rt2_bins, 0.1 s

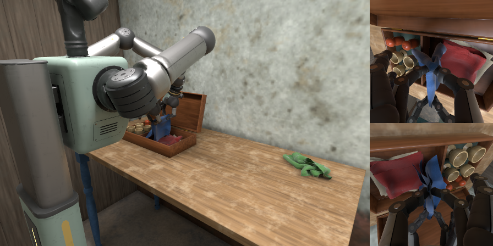R 466 156 138, 35 39 -85, -15 92 36, 0, tips 0 -11 144, 23 78 145, 0 6 144, -23 77 145. L 566 159 141, -2 39 -92, 0 -92 -39, 0, tips 0 10 143, 23 -78 145, 0 -6 145, -23 -78 145. Base. Camera -286 -742 520, 70 63 -32, 66 -75 -2

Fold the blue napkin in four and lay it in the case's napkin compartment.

0 128 126 127 127 128 128 255 128 128 128 128 128 128 128 128 128 128 128 128 128 126 128 127 128 128 255 128 128 128 128 128 128 128 128 128 128 128 128 128 128 128
